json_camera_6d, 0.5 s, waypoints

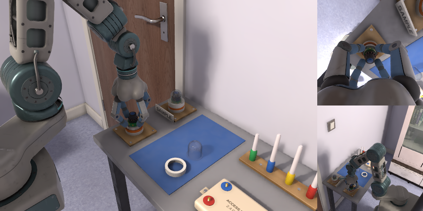R -84 41 894, 5 82 57, 67 39 -63, 46, tips 0 -33 158, 33 0 157, 0 32 157, -33 0 158. Camera 591, -4 -82 -56
{"arm": {"position": [-0.084, 0.041, 0.894], "rotation": [0.740, -0.410, 0.534, 0.671, 0.393, -0.628], "gripper": 0.046, "thumb": [0.000, -0.033, 0.158], "index": [0.033, 0.000, 0.157], "middle": [0.000, 0.032, 0.157], "ring": [-0.033, 0.000, 0.158]}}

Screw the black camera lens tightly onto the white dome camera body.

{"arm": {"position": [-0.084, 0.026, 0.883], "rotation": [0.230, -0.558, 0.797, 0.972, 0.095, -0.214], "gripper": 0.047, "thumb": [0.000, -0.033, 0.158], "index": [0.033, 0.000, 0.158], "middle": [0.000, 0.033, 0.158], "ring": [-0.034, 0.000, 0.158]}}
